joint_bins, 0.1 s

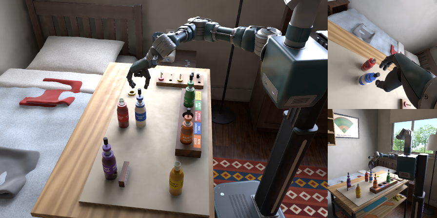R joints 81 48 -76 106 50 -90 75, 597 -178 240, 0 0 -100, 93 -36 0, 39, tips 15 20 124, 24 74 125, 6 74 125, -10 40 65, -21 39 59. Torso joints 719. Base. Camera 630 845 934, -11 -77 -63, -99 13 2

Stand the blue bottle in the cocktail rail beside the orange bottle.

125 128 127 128 126 130 129 107 128 128 128 128 128 128 128 128 128 128 128 128 128 128 128 128 128 128 128
